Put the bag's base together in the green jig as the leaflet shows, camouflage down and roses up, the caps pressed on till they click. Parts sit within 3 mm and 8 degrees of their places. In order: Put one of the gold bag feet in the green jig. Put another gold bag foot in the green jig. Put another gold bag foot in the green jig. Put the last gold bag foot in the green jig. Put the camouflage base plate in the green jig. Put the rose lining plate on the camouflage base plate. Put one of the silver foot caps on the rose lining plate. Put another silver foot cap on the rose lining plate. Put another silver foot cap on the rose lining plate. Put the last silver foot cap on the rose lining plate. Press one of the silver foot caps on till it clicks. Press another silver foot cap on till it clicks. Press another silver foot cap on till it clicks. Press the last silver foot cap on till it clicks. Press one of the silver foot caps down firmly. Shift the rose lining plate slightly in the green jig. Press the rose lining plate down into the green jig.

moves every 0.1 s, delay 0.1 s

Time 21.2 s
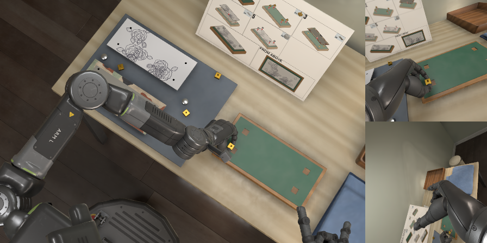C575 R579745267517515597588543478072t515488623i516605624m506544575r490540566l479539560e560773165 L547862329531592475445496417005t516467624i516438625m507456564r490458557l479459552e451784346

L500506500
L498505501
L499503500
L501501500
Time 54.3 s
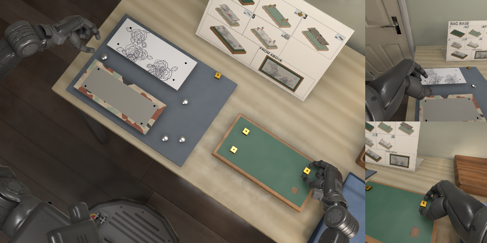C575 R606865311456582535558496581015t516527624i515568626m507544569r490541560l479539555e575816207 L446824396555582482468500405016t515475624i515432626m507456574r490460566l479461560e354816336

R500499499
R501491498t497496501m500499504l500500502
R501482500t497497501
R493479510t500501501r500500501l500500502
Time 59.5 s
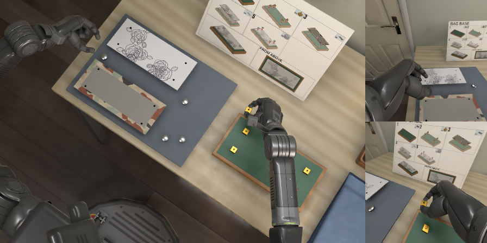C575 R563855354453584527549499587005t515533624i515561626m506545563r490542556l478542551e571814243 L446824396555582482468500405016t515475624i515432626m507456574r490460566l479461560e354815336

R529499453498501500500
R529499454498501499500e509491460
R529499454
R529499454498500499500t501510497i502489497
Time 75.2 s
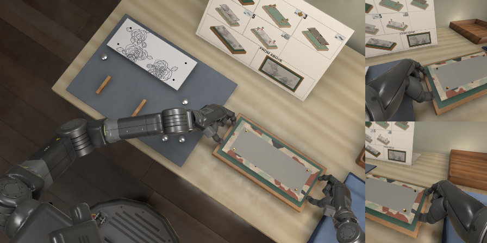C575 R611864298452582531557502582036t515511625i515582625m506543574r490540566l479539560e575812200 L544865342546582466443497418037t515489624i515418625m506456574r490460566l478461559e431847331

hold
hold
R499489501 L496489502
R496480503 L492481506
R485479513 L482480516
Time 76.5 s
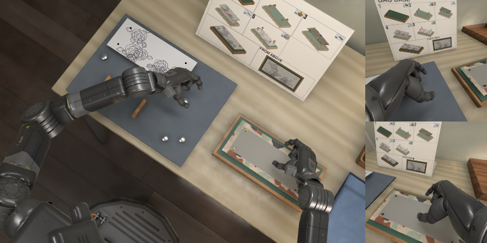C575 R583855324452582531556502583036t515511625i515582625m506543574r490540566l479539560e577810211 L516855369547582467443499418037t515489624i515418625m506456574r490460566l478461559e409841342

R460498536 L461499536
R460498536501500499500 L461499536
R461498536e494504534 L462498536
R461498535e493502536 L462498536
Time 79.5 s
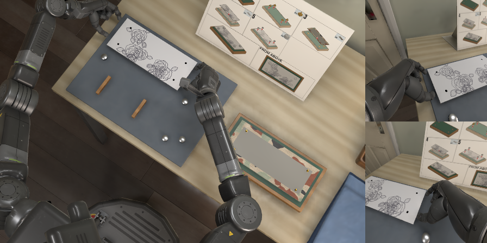C575 R518867386452582532556500583036t515511625i515582625m506543574r490540566l479539560e545822273 L452867430547582468444500417037t515489624i515418625m506456574r490460566l478461559e394824351

R498503500 L503504496
R497500501 L504500496
R496498501 L504498496
R496498501 L504498496
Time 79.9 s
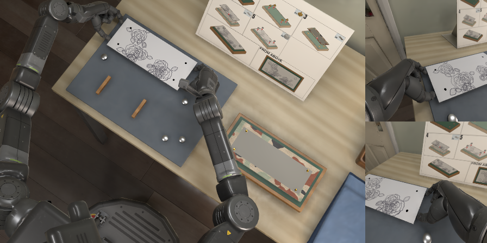C575 R517870387453582532556500583036t515511625i515582625m506543574r490540566l479539560e544823274 L454870429548582468444500417037t515489624i515418625m506456574r490460566l478461559e394826351

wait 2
Lt502500500
Rt502500500i500500501 Li500500501
R498497499 L503497497
R499487499t503500500 L503487497
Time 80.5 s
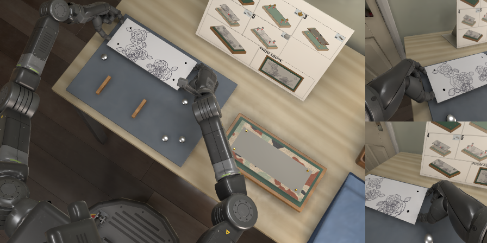C575 R516869387453582532556500583036t514511625i515582625m506543574r490540566l479539560e543823274 L454870428547582468444500417037t514489624i514418625m506456574r490460566l478461559e394826350

R501475497 L505475495t503500500i501500500
R507468491i501500500e516485494 L511468488
R515469483t503499500 L519470480
R525476473t504499500 L529478470500500500500i502501500e487504495
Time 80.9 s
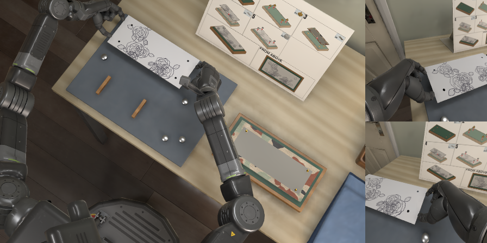C575 R519860385453582532557500582036t514511624i514582626m506543574r490540566l479539560e547820273 L457860426547582468444500417037t514488624i514417625m506456574r490460566l478461559e391826350

R532484467 L536484464t504501500
R536489464500499500500 L540489461
R535492463t504500500 L540492461
R536493463e526495463 L540495460
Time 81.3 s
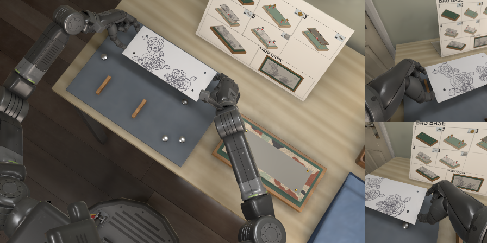C575 R533855372453582532556500583037t514511624i515582626m506543574r490540566l479539560e560817261 L471854413547582469445500417037t515489624i515418625m506456574r490460566l478461559e386828347

R536495463t504500500e523494462 L540496460t503500501
R536497463t505500500i502500499e520494462 L541497460
R536498463e517494462 L541498460
R535499464e514494463 L540500460
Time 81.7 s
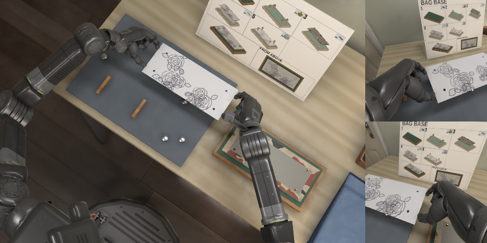C575 R549853356453582532556500583037t515511624i515582625m506543574r490540566l479539560e570815244 L486853398547582469445500417037t515489625i515418625m506456574r490460566l478461559e388832346

R535499463t504501500 L540499460500500500500
R535499464i500501500 L540499460i500499500
R535499464 L540499460
R536499464i500500501 L540499461
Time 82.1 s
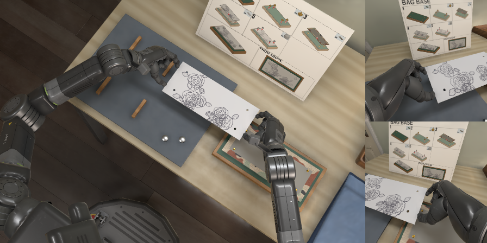C575 R565853341453582532556500583037t515511624i516582625m506543574r490540566l479539560e575813228 L502854382547583469445500417037t515489625i515418625m506456574r490460566l478461559e396836345

R535500464i500500501 L540499461
R535499464 L540499460t504499499
R535499464t504500501 L539499460
R535499464500499500500e501493475 L539499461e534506493
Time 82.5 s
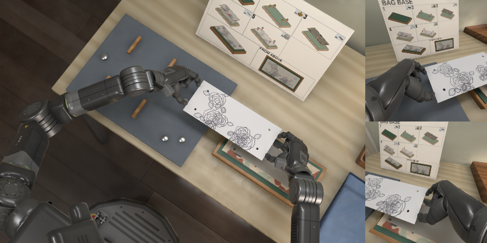C575 R581854326453582532556500583037t515511624i515583625m506543574r490540566l479539560e577811214 L518854367547583469445500417037t515488624i515417625m506456574r490460566l478461559e408840342

R534499465 L538499461t504500500
R535499465 L539499461i501501500
R534499465 L538499462
R533500466 L537500463t504501501
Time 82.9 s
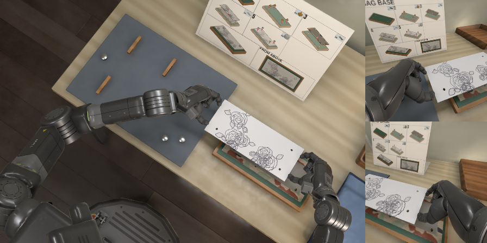C575 R597854310453582532556500583037t515511625i515582626m506543574r490540566l479539560e577808204 L534854351547583469445500417037t515488624i515417625m506456574r490460566l478461559e422843338

R530501469 L534502465
R519508479 L523508475
R507514490 L511514487
R499513498 L504514495
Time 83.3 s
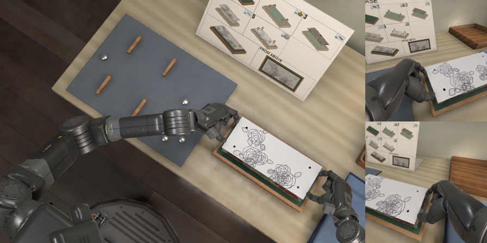C575 R609857299453582532556500583037t515511625i515582626m506543574r490540566l479539560e576809199 L546857340547583469445500417037t515489625i515418625m506456574r490460566l478461559e434844332

R497509501t505500500 L501509497i501500501
hold
L501500497
Lt504500500
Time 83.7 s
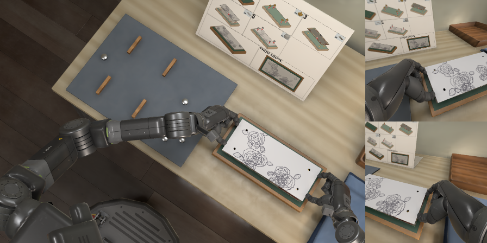C575 R609860299453582532556500583037t515511625i515582626m506543574r490540566l479539560e575810199 L546861340547583469445500417037t515489625i515418626m506456574r490460566l478461559e434846331

Ri500499500 Lt501497500i500503500m500500499r500500499
Lt501493499i501507499m501500497r500500497l501500498
R496501501501500501500 L500498498500500500500t501491499i501508499
R495503501502501501500t504501500 L500498499501501500500t501494499i501506499m500500497r500500497l501499497
R496503501 L501499499t501499500i500501500m500500497r500500497e501497502
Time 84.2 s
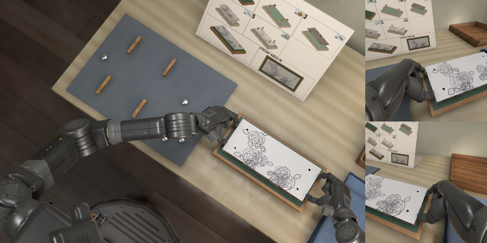C575 R609861299453582532556500583037t516511625i515582625m506543574r490540566l479539560e575811199 L546861340547583469445500417030t514484624i515422625m506456572r490460564l479461558e434846331

R496501501i501500500 L501501498t501502501i500499500m500500497l500500498e501498502
R496501501t503501500 L500501498t502503501i501498500r500499498
R496502501 L500501498i501497500r500499499
R497501501i501500500 L500501498t502503500m500500501r500500501l500500501
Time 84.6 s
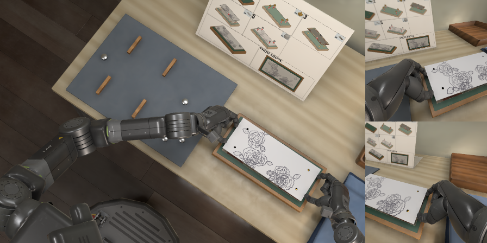C575 R609862299453582533556499583036t516511624i515582625m506543574r490540566l479539560e575811199 L546862340546583470444501417029t513484624i515423625m506456569r490460561l479460555e433846331

R497501501t502500500 Lm500500502
L500501498t502503500i500498500r500500502l501500502
L501500499500500500500m500500502r500500502
L501500499i500498500
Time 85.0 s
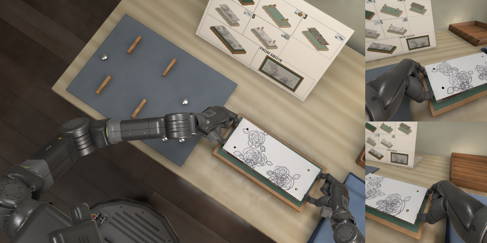C575 R609863299453582533556499583036t516511624i515582625m506543574r490540566l479539560e575812199 L546862340547583470444501417032t513485624i515421625m506456570r490459562l478460556e433846331

Rt501500500 Lm500500502l500500501
R496499501 L500499498r500500501
R496497501500499500500i500501500 L498499496500499499500
R497496501499498500500 L497499494499498499500t502502501
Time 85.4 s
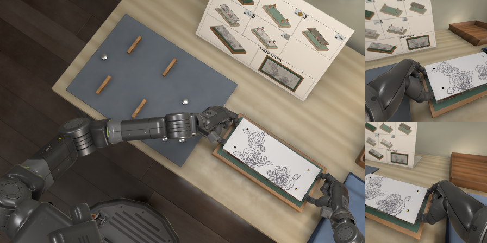C575 R609863299453582533556499583036t516511624i515582625m506543574r490540566l479539560e575812199 L546862340547583470444501417033t513486624i515420625m506456572r490459564l479460558e433846331

L498499495499499499500
R496499500500499500500i501500500 L500499497
L500500498
Rt502500500 Ll500500501
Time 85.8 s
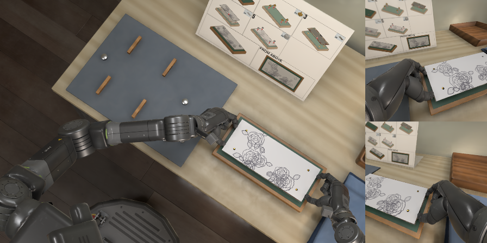C575 R609863298452582532555499583037t515512624i515583625m506543574r490540566l479539560e575812199 L546863339548583470446501416034t512487625i515420625m506456573r490459565l478460558e433847330

R497499501
L500500499
R497500502i501499500
R496500502
R496500501i501499501 L500500499
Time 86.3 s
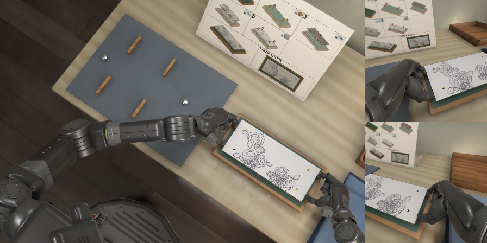C575 R609863299452582532555499583036t515512624i515583625m506543574r490540566l479539560e575812200 L546863339548582470446501416034t513487625i515420625m506456573r490459565l478460559e433847330

L500501499
L500501498
R496500501
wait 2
R496502500 L500502499
R495503500500500500500t502499500 L501503499
R495504500i500499499 L501504499
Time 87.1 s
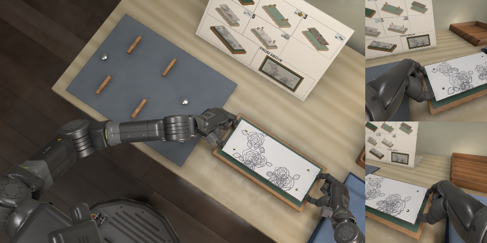C575 R609863299453582533555499583036t515512624i515582626m506543574r490540566l479539560e575812200 L546863339548582470445501416034t513487625i515420625m506456573r490459565l478460559e433847330

R496505500 L500505499501501500500
R498505500 L498506500m500500501
R500505499e500499501 L496505501t501500500
R501504497 L494504502500499500500
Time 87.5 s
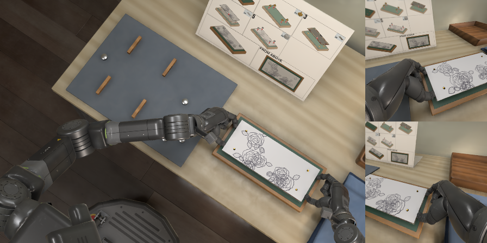C575 R609863298453582533556499583035t517512624i515582625m506543574r490540566l479539560e575812200 L546863339548582469444501417035t515488625i515419625m506456573r490459565l478460559e432847331

R503503496t498498501 L493503503t498501500i500498501m500500501r500500501l501501501
Rt497499501i499501501 L495500503
R499497499t498501500 Li500499500
L498498500
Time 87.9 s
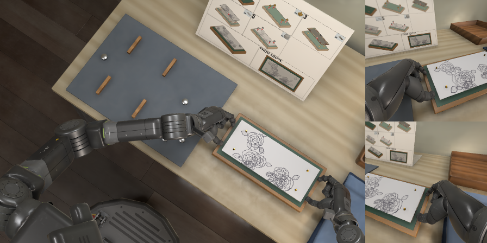C575 R611865297452582532555499583038t516510625i515582625m506543574r490540566l479539560e575812200 L544865340548582470445501416036t515488625i515417626m506456574r490459565l479461560e430848331

hold
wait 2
R498498500 L498499501
hold
R498498500
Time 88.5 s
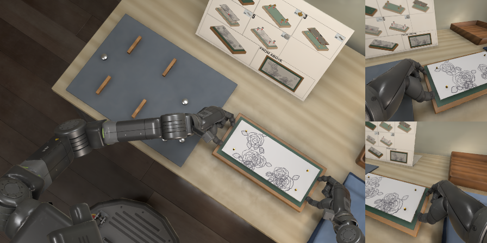C575 R610865297452582533555499583036t515512624i514582626m506543574r490540566l479539560e575812199 L544865341548582470445501416037t515488625i515418625m506456574r490459566l479461560e430848331

hold
hold
R499495500 L495489502t500498499i500503500
R499491500 L490480505t500492499i500509500
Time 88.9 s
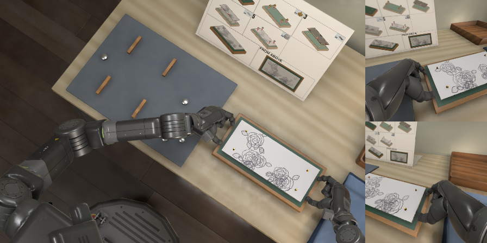C575 R610864297453582532555499583036t515512624i514582626m506543574r490540566l479539560e575812199 L543864341548583470445501416037t515488625i515418625m506456574r490459566l479461560e430848331

R498487500 L480479511500496500500t500488500i500512500
R498486500 L469485517500492500500t500496500i500505500
R498486500 L459490522500489500500t501496500i501504500m500500499l500500499e470502508
R498487500 L454493526500488500500t500501500i500501500m500501500l500499500
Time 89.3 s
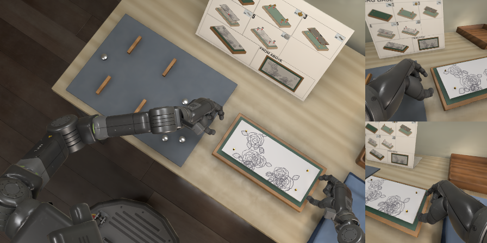C575 R610860297453582533555499583036t515512624i514582626m506543574r490540566l479539560e575810199 L534857346550582474452501412023t515480624i515427625m506456574r490459566l479461560e425847333

R497486500500501500500 L451495527500487500500t500497500i500504500
R497484500500502500500 L451496528500487500500t500496500m500500501
R495482499500503500500 L451497527500487500500t500497500
R494480499500503500500 L452498527500488501500t501492499i501508499m500499498r500500498l500500498e463497502
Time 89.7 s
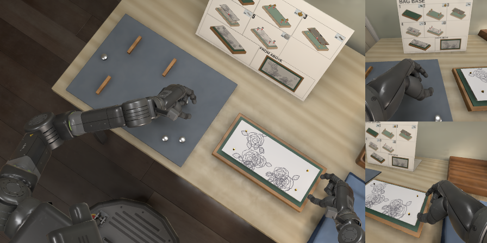C575 R609854297453582533557499582036t515512624i514582626m506543574r490540566l479539560e576808197 L514855359554582484469501405018t515477624i515430625m506457574r490459566l479460560e409848335

R493478499500504500500 L451498527500488501500t499500500i500501500m499500500r500501500l500501500e462494502
R493476499500505500500 L451499528499488500500t500495499i500505499m500500499l500500499
R492476499500504500500 L451499528499487500500t499502501i499497501m500500501r500500501l500500501
R492476500500504500500 L452499527500487500500
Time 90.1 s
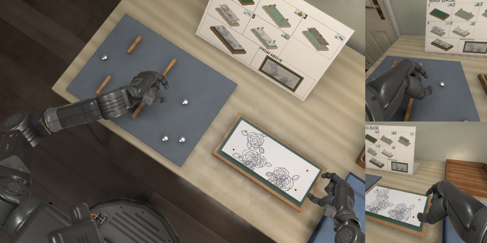C575 R607845297455582536562499578036t515512624i514582626m506543574r490540566l479539560e575804193 L493855371556582493487500401013t515473624i516435625m506457573r490460565l478461559e393847335

R491477500500504500500 L452499527500487500500
R490477499500504500500 L452500527500487501500t500501500e466489496
R488477499500504500500 L453501527500488501500e467488496
R487479499500505500500 L453504528500487500500e469489493
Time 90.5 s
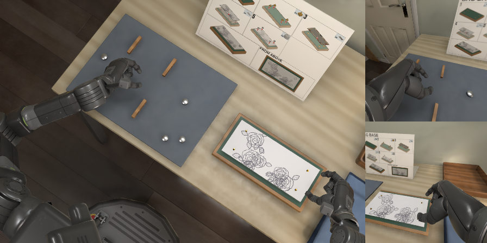C575 R603836297457582539567499575036t515512624i514582626m506543574r490540566l479539560e575800189 L473855383556583504506500400016t515475625i515432626m506456574r490460566l478461560e378844333

R485483500500505500500 L453508527500487500500e471491491
R483485500500505500500 L453510527500487500500e473491490
R483490500500505500500 L454514527500487501500e477492489
R485495499500504500500 L456515526500487500500e481493490
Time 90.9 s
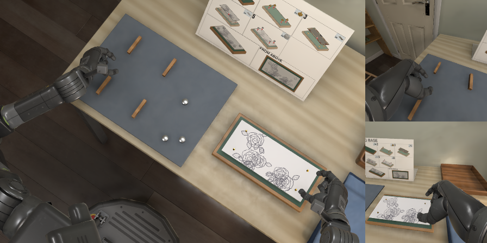C575 R597829297461582542572499569036t515512624i514582626m506543574r490540566l479539560e574797186 L453859395555583514525500403016t515475625i515432626m506456574r490460566l478461560e365839330

R489499500500503501500 L463514521500489500500
R492500500499502501500 L474512515500492500500
L486506509
hold
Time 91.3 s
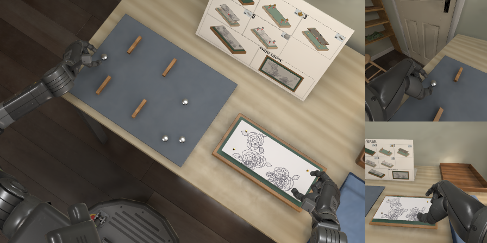C575 R593829297462582543575500566036t515512624i514582626m506543574r490540566l479539560e573796184 L440865403552583521538500407016t515475625i515432626m506456574r490460566l478461560e359837326

R500500500
hold
hold
hold
hold
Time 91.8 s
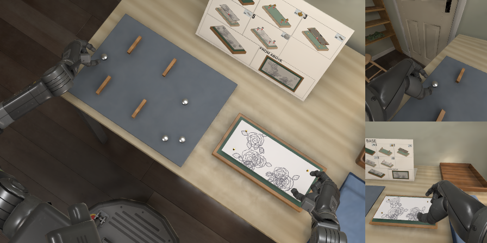C575 R593829297462582543575500566036t515512624i514582626m506543574r490540566l479539560e573796184 L439865403552583521538500408016t515475625i515432626m506456574r490460566l478461560e359837326

R500500500 L500500500
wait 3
L506505502500499500500
L511510503
L512512504
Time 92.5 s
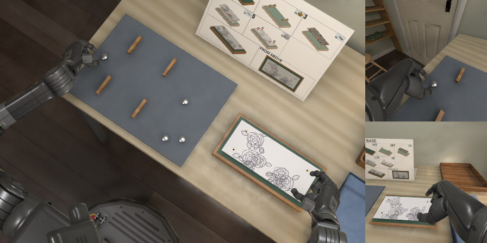C575 R593829297462582543575500566036t515512624i514582626m506543574r490540566l479539560e573796184 L441866404552583522539500408016t515475625i515432626m506456574r490460566l478461560e360838326

L510511504t500496500i500505500
L506509502t500494500i500507500
L503507501i500507500
L501504500t500495500i501507500
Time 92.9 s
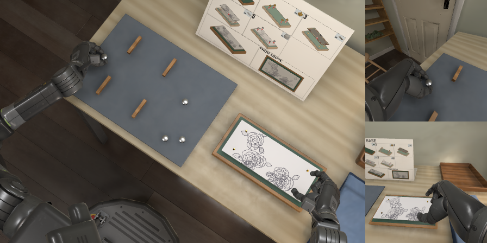C575 R593829297462582543575500566036t515512624i514582626m506543574r490540566l479539560e573796184 L445871405552583522539500408010t515471625i515437626m506456574r490460566l478461560e365842326

Lt500500499i500503499
Lt500496499i501507498l501500499
Lt501492497i502511496m500500497r500500497l501500498
Lt501488497i502512496l501500497
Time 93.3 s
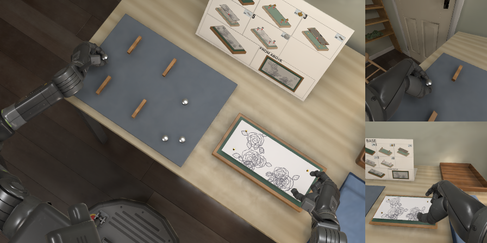C575 R593829297462582543575500566036t515512624i514582626m506543574r490540566l479539560e573796184 L445871405552583522539500408008t515470624i515439626m506456574r490460566l479461559e365843326

Lm500500497r500500497
Lm500500497r500500497l501500498
Lm500500497r500500497l500500498
L500499500m500500497l500500498
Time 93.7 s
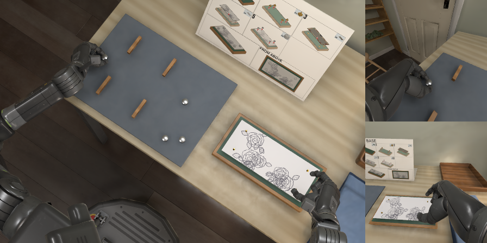C575 R593829297462582543575500566036t515512624i514582626m506543574r490540566l479539560e573796184 L445871405552583522539500408007t515470624i516440625m506456570r490460562l479460556e365843326

L500491500t500489497m500500497r500500497l500500498
L503482498t500491498i501509497m500500497l500499498
L513476491500504500500t500494498i501506498m500500497r500499498l500499498e502493508
L523477483500508501500i501505499e506495509
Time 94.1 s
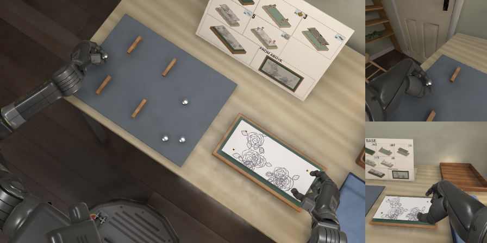C575 R593829297462582543575500566036t515512624i514582626m506543574r490540566l479539560e573796184 L446867404552583521538500408007t515470624i516440625m507456566r490460559l479460553e365842327

L531477477500510500500t501494499r499498500e511499509
L537479473500511500500m500500501l500500501e516503509
L539482471500512500500t500495499e519504509
L540485470500512500500t500494499r500500501e522505509
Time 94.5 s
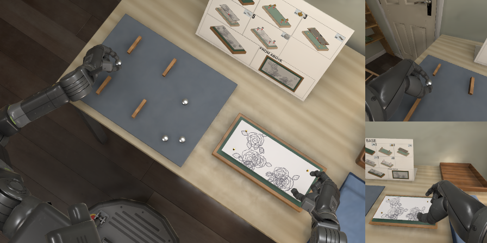C575 R593829297462582543575500566036t515512624i514582626m506543574r490540566l479539560e573796184 L460858394554583514524500403008t515470624i516439626m507456565r490458558l478459553e370841331

L541489470500512500500e525507507
L542493470500511500500t501495499m500500501e528508506
L542496470499511499500
L541498470499511499500
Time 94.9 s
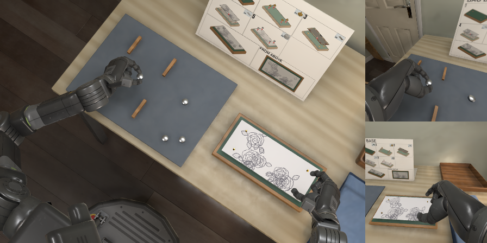C575 R593829297462582543575500566036t515512624i514582626m506543574r490540566l479539560e573796184 L478854381555583505508500400008t515470624i516439626m507456566r490458559l478459554e380844334

L541499470500512500500
L541500470500512500500
L541500470500511499500e531505501
L541499469500511499500e532503501
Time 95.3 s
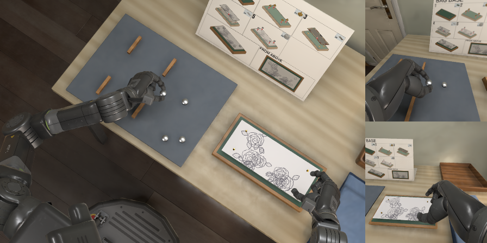C575 R593829297462582543575500566036t515512624i514582626m506543574r490540566l479539560e573796184 L496854367555583495491500400008t515470625i516439626m507456567r490458559l478459554e394848335

L541499470500511500500e533503500
L541500470500511500500e535502498
L541500470499511500500e534502497
L540500470499511499500e534500496
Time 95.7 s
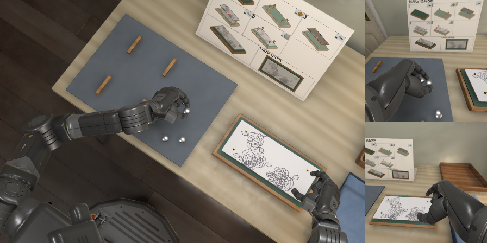C575 R593829297462582543575500566036t515512624i514582626m506543574r490540566l479539560e573796184 L514854354554583486475500403008t515470625i516439626m507456567r490458559l478459554e408849335

L541502469500511499500e534499494
L541503469500511499500e534498493
L540503470500512500500
L538504472500511500500t500493498i501508498m500500499r500500499
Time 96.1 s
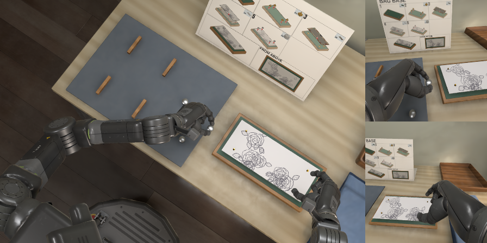C575 R593829297462582543575500566036t515512624i514582626m506543574r490540566l479539560e573796184 L532855341551583477459500409008t515470625i516439626m507456567r490458559l478459554e423848332

L532505477500509499500t500492497i501509497l501500499
L522506483500506499500t500490497i501510497m500499498r500499498l500499498
L510503491t501489497i502511496m500499498r500499498
Lt501490498i501509497m500499498r500499498
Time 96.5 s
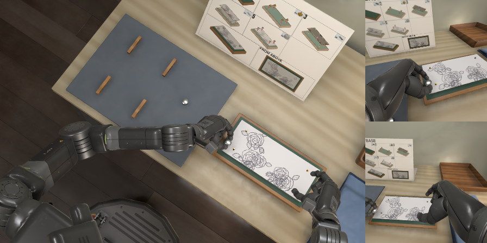C575 R593829297462582543575500566036t515512624i514582626m506543574r490540566l479539560e573796184 L545858331548583471449500414007t515470624i516440626m507455565r490458558l478459552e434847329

Lt501494499i501505499m500500499
Lm500501501r500500501l501500501
Ll501501501
Lm500501502r500501502l501501502
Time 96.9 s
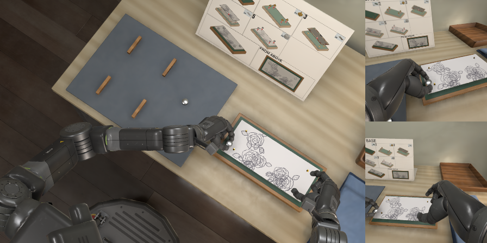C575 R593829297462582543575500566036t515512624i514582626m506543574r490540566l479539560e573796184 L545858331548583471449500414008t515470624i516439626m507455565r490458557l478459552e434848329

Lt500495499
L498498500
hold
hold
hold
